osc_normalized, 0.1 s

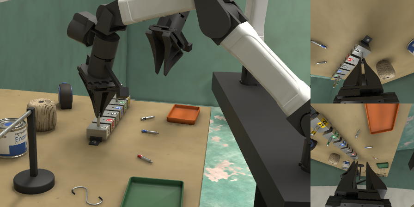R 357 -96 143, 37 51 -78, -82 58 0, 24. L 515 48 68, 22 -28 -94, 85 52 4, 7. Camera 419 1121 461, -4 -95 -32, -100 2 4

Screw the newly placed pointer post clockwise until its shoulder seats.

[0.000, 0.000, 0.000, 0.000, 0.000, 0.000, 0.37, 0.005, 0.012, 0.002, 0.019, -0.012, -0.025, 0.53]
